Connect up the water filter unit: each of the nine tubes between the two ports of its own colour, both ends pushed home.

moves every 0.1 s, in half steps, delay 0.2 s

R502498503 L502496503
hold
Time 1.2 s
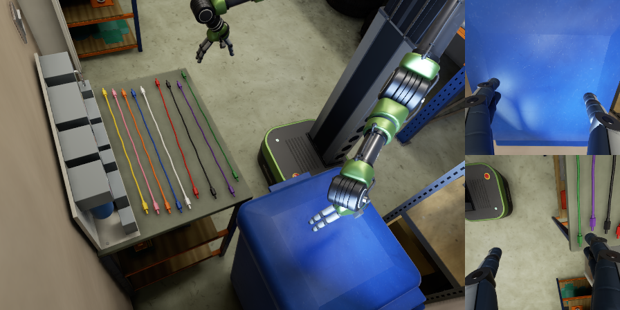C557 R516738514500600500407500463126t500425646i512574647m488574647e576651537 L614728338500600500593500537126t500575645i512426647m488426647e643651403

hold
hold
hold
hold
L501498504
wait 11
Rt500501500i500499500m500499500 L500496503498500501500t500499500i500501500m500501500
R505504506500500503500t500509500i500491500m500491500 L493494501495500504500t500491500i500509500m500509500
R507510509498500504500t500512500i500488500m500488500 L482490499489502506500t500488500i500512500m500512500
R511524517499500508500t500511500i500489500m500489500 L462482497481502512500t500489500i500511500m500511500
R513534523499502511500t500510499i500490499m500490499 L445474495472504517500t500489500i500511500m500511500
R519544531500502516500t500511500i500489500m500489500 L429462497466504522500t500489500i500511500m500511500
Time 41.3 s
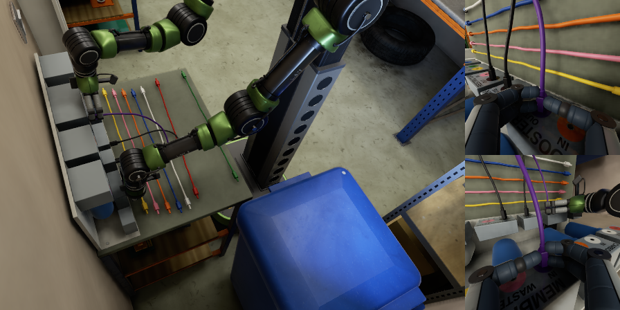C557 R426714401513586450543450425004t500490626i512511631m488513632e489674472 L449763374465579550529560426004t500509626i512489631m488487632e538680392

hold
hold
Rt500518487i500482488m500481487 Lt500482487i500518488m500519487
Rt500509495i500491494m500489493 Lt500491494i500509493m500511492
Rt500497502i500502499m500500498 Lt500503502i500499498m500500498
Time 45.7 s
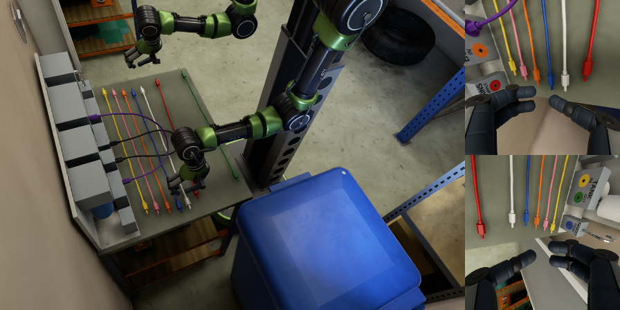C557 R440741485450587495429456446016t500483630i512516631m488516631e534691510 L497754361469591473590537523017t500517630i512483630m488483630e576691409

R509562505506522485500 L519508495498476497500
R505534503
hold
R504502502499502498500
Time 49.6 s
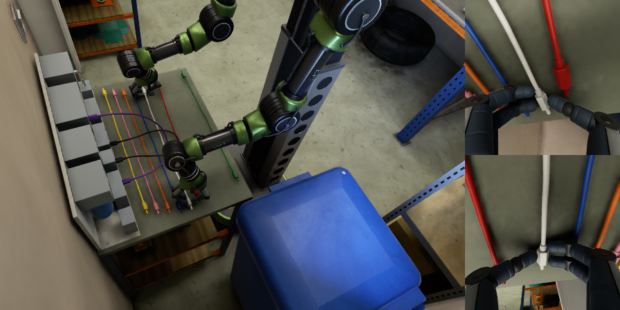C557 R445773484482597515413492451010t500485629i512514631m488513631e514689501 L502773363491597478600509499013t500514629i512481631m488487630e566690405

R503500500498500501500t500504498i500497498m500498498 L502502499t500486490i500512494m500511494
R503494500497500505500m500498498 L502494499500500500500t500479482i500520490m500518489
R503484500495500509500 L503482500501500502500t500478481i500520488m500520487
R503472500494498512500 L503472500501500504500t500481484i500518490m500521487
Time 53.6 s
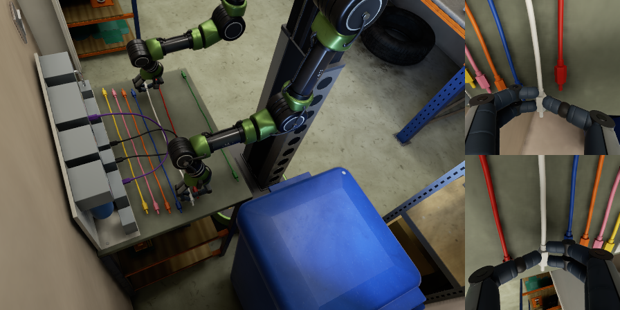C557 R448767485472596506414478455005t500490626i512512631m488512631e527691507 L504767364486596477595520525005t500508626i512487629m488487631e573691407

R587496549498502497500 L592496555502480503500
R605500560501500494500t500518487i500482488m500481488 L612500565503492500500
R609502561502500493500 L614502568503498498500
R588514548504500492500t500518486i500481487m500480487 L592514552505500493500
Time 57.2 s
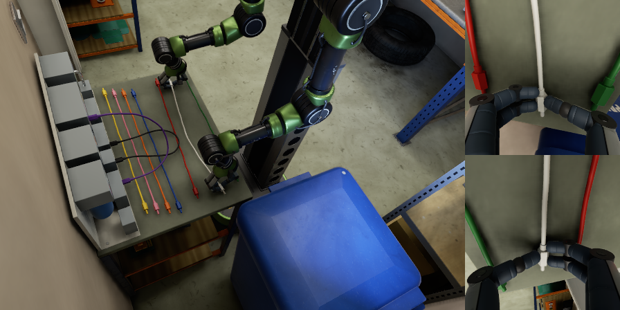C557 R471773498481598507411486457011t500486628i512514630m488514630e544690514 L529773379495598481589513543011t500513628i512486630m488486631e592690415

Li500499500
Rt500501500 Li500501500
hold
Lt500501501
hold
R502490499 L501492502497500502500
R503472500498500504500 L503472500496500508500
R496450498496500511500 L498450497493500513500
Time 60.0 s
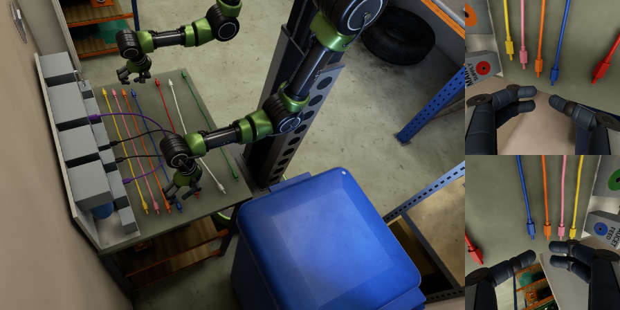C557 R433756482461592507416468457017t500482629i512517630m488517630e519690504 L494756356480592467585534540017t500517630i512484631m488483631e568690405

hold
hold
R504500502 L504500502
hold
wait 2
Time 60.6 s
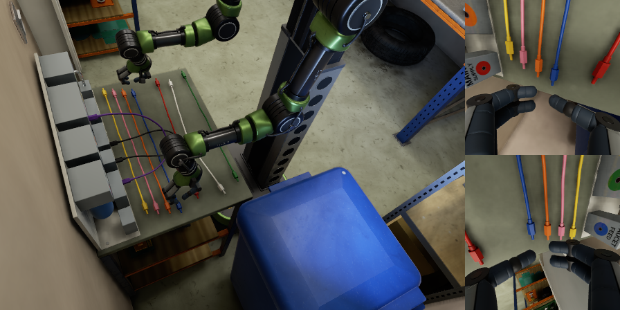C557 R433756482461592506416468457017t500482629i512517630m488517630e520690504 L494756356479592467585534540017t500517630i512484631m488483631e568690405

hold
R503512498503498495500t500498500i500502500m500502500 L501510504502504496500t500503500i500497500m500498500
R506528495504496489500 L501524507503510490500
R510548490508492481500t500498500 L499542511506516482500
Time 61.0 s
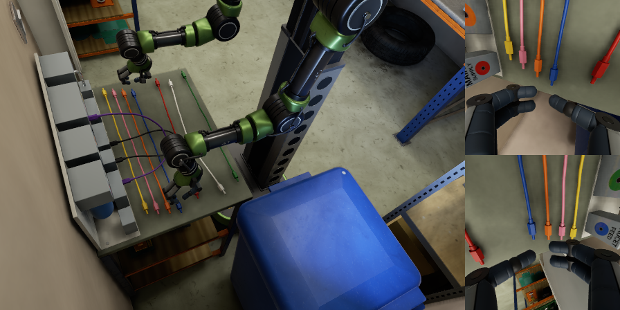C557 R434757482462592507416468457018t500482629i512517630m488517630e519690504 L494756356480592467586533540018t500518630i512483631m488483631e568690405

R511562489511490476500 L498554514507520477500
R511564489513490474500 L498556514509522473500
R510560490513492474500 L500556513509520470500
R508550494510496480500 L499550508509514475500
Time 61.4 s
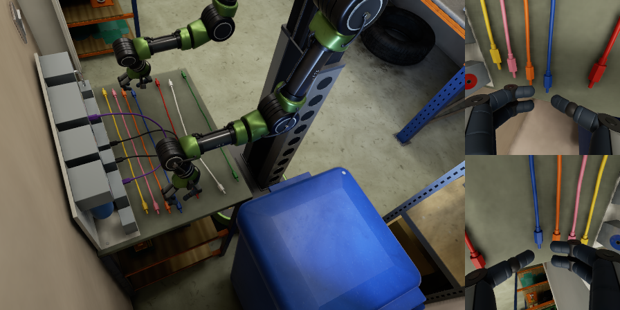C557 R435765481472595510415480451021t500480630i512519630m488519630e512689501 L494764358487595472592522532022t500520630i512481631m488481631e562689402

R505540496506498485500 L502544506506508482500
R503526500 L509530505504504489500
L518516506
L517508505
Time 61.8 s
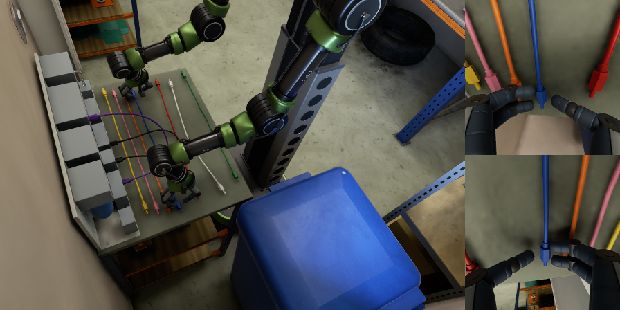C557 R436773480481597514414491449021t500480630i512519630m488519630e505687497 L494772360497597476596510527022t500520630i512481631m488481631e554687400

L510506503
L502506499
hold
hold
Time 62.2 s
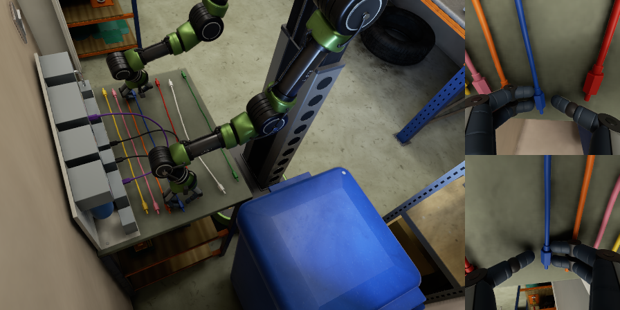C557 R436773480482597514414491449021t500481629i512519630m488519630e505687497 L496773360498597477596508526022t500520630i512481631m488481631e555687400

hold
Rt500498501
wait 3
R500500500t500504500i500495500m500495500 L497502502t500495500i500505500m500505500
R498502501 L495502504
Rt500505500 Lt500495500i500505500m500505500
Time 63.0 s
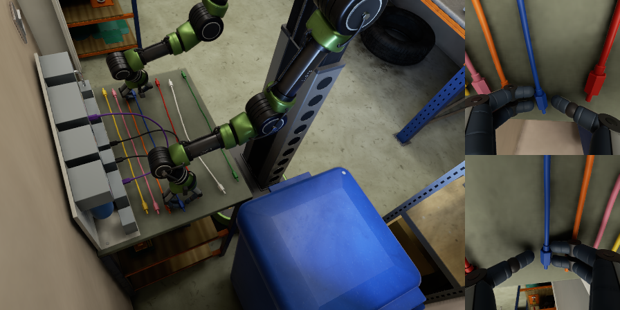C557 R436773480482597514414491449021t500480629i512519630m488519630e504687497 L496773360498597477596508526022t500520629i512481631m488481631e554687399

Rt500505500i500495500m500495500 Lt500496501i500505500m500505500
Rt500505500i500495500 Lt500496501i500505500m500505500
R501502502t500505500i500495500m500496500 Lt500501501i500500499m500505500
Rt500504497i500497498m500497498 Lt500496498i500504498m500503498
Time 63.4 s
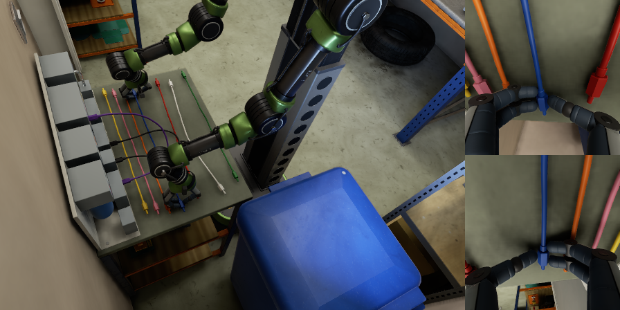C557 R436773480481597514414491449010t500486629i512513630m488514630e504687497 L495773360498597477596508526011t500515629i512486631m488487631e554687399

R501502502t500515490i500488494m500488494 L501500502t500495497m500504497
R501492502498500501500t500523481i500482488m500481488 L501492502500500503500i500505498
R503482500498498504500t500524480i500480487m500480487 L501480502498500507500t500494497i500505498
R504472502495498507500 L501470502496502508500m500505497
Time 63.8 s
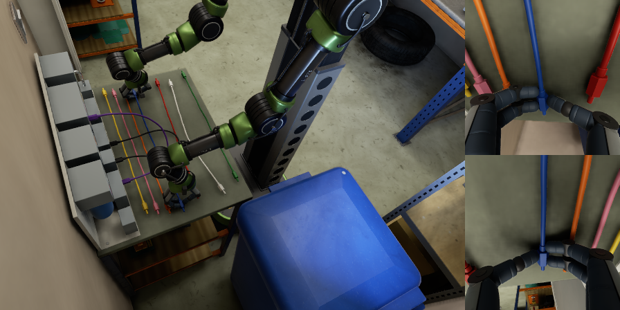C557 R436773479481597514414491449006t500489628i512512630m488513630e505687497 L495773360498597477596508526009t500514629i512487631m488489631e554687400

R504466502496498508500t500519484 L502466503497502510500t500494497i500505498
R504474502 L502474503
R503484500498500504500m500479486 Lt500493496i500506497m500506497
L500494500t500492496
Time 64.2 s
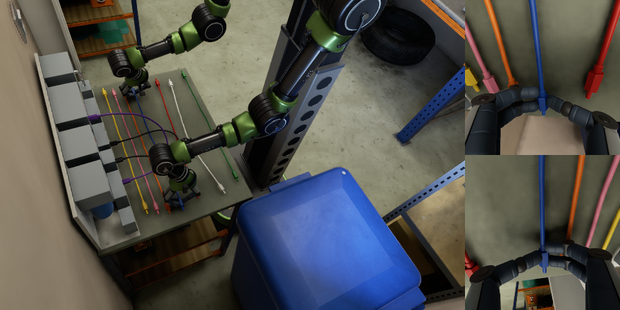C557 R436769480478597512415487448003t500491626i512511630m488513631e509688499 L495769361494597475596513525008t500513629i512488631m488489631e559688401

Lt500492495i500507496m500507496
L500498500t500492495
Lt500491495m500508496
R505496503497502500500 L507496502498496501500i500508496
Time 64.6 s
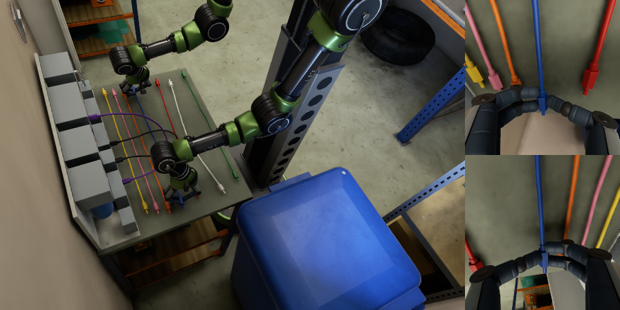C557 R436768479477597511415486448003t500491626i512511630m488513631e509688499 L495768361493597475596514525007t500513628i512488631m488488631e559688402

R512494506493502501500 L512494506498492507500
R523490513483506501500 L521492511496484511500t500491495m500509495
R533488520474508503500 L534488517495476517500
R555486531471510502500 L552486528495472517500t500490494i500509495m500510494
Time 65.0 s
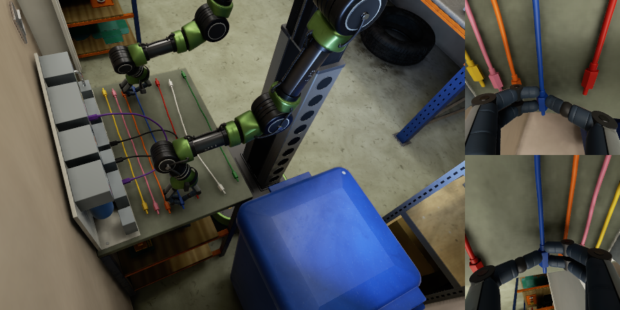C557 R437768480477597510415485450003t500491626i512511630m488513631e512689501 L495768361492596475595515527007t500512628i512488631m488488631e561689403

R580486544476508501500 L578488541497474512500
R603490554483506498500 L599492552499482508500t500489493i500510494m500511493
R617494558 L613496556
R623498559498502497500 L617500558500496500500
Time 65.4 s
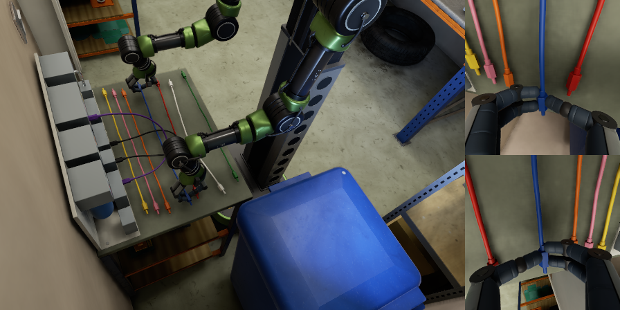C557 R445766485476597497413477456003t500491626i512511630m488513631e526691507 L504766366488595471589523540006t500511628i512488631m488488631e575691408

R624500560502500496500 L618500560502500496500t500488493i500511494m500512493
R621502560502500493500 L615502559
R616502557504500492500 L610502556503500495500t500488492i500512493m500513492
R596510547503500490500 L590512546504500492500
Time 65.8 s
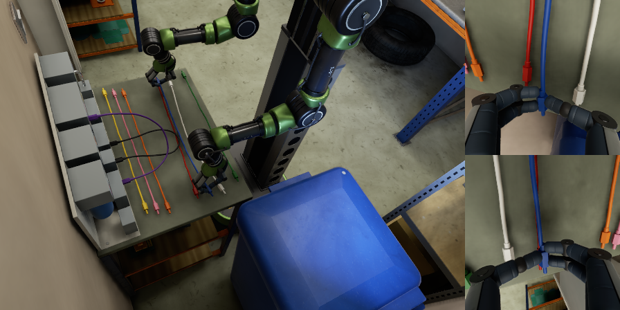C557 R464766494478597495412478458003t500491626i512511630m488513631e545690513 L522766375489595471588523542006t500511627i512488631m488488631e593690415

R566524532503500490500 L563524532504500489500t500487492i500513493m500514492
R535534518503500490500 L534534517504500489500
R513538507504500492500 L513538507504500489500t500487491i500514492m500515491
R502532503502500493500 L501532502504500492500
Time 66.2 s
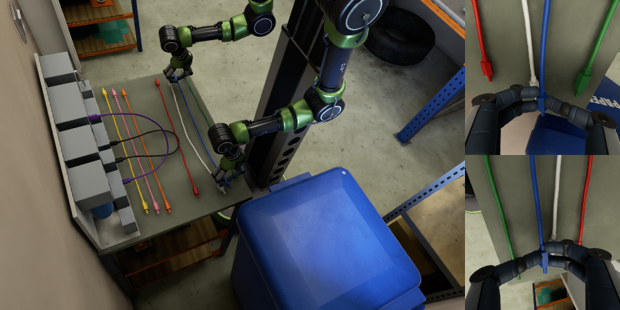C557 R479768501483598496411483457003t500491626i512511630m488513631e554688514 L536768382493596472588519543005t500510627i512488631m488488631e602688418

R500520500 Lt500486490
hold
hold
Lt500485490i500515491m500516490
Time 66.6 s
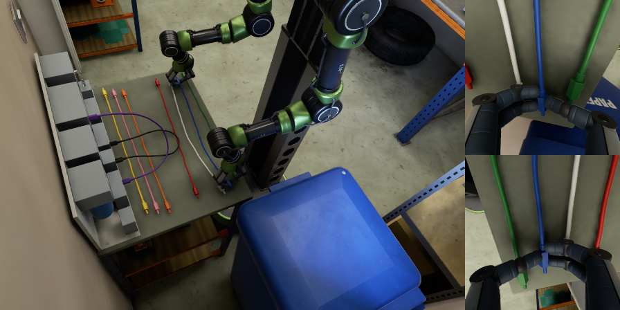C557 R480773502486599497411487457003t500491626i512511630m488513631e552688514 L537773383497597474589514543005t500510626i512488631m488488631e599689417

hold
hold
hold
R500500500 L500502500
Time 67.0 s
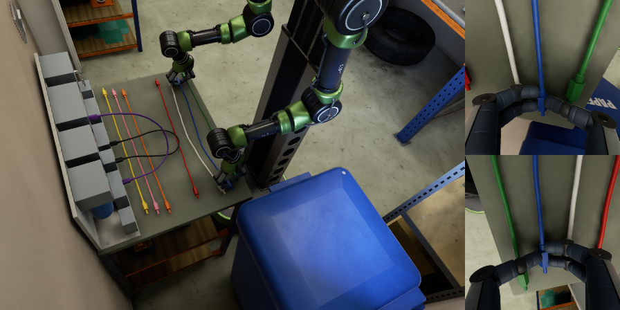C557 R480773502486599497411487457003t500491626i512511630m488513631e552688514 L537773383497597474589514543005t500510626i512488631m488488631e599689417

R499500498 L500502500
hold
Lt500483488i500516490m500517489
R500500500 Lt500481486i500518488m500519487
